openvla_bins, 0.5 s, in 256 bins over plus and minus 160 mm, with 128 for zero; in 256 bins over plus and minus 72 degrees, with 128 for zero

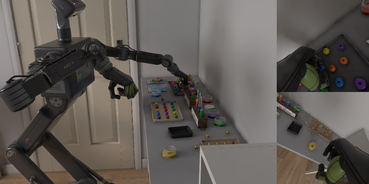R -55 31 1174, 4 94 34, 100 -1 -10, 13, tips 17 27 106, 18 67 107, 7 44 74, -10 40 66, -21 39 60. L 292 -13 1969, 4 94 33, -99 7 -9, 9, tips 17 -30 106, 18 -64 108, 6 -44 74, -10 -40 66, -21 -39 59. Base. Camera 660, -4 -94 -34

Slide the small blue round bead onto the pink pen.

128 128 128 128 128 128 35 128 128 128 128 128 128 128 128 128 128 128 128 128 128 128 128 128 128 128 128 128 13 128 128 128 128 130 127 128 128 127 128 128 127 129 128 127 128 128 128
